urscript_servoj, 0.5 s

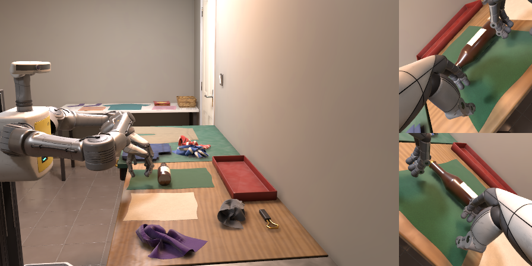R joints 77 50 -61 121 -124 87 -107, 536 -59 55, 2 -1 -100, 98 20 1, 41, tips 14 22 134, 24 79 136, 7 79 135, -11 80 132. L joints 61 60 -60 142 47 -85 75, 532 126 50, 0 0 -100, -95 31 0, 40, tips 14 -23 134, 25 -79 136, 6 -79 136, -11 -80 131. Torso joints 554. Base. Camera 622 -1627 571, 11 97 -21, 99 -11 1
servoj([1.3451, 0.8704, -1.0621, 2.1075, -2.1587, 1.5188, -1.8729]) # right
rq_move(154) # right
set_thumb([0.014, 0.022, 0.134]) # right
set_index([0.024, 0.079, 0.136]) # right
set_middle([0.007, 0.079, 0.135]) # right
set_ring([-0.011, 0.080, 0.132]) # right
servoj([1.0566, 1.0404, -1.0520, 2.4753, 0.8153, -1.4760, 1.3014]) # left
rq_move(156) # left
set_thumb([0.014, -0.023, 0.134]) # left
set_index([0.025, -0.079, 0.136]) # left
set_middle([0.006, -0.079, 0.136]) # left
set_ring([-0.011, -0.080, 0.131]) # left
set_torso([0.554])
set_base([0.000, 0.000, 0.0000])

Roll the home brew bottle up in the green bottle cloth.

servoj([1.2867, 0.8762, -1.0927, 2.1587, -2.2143, 1.4925, -1.8392]) # right
rq_move(155) # right
set_middle([0.007, 0.079, 0.136]) # right
servoj([1.0130, 0.9780, -1.1115, 2.4916, 0.6949, -1.5412, 1.3847]) # left
rq_move(155) # left
set_thumb([0.014, -0.022, 0.134]) # left
set_base([0.000, 0.000, -0.0002])
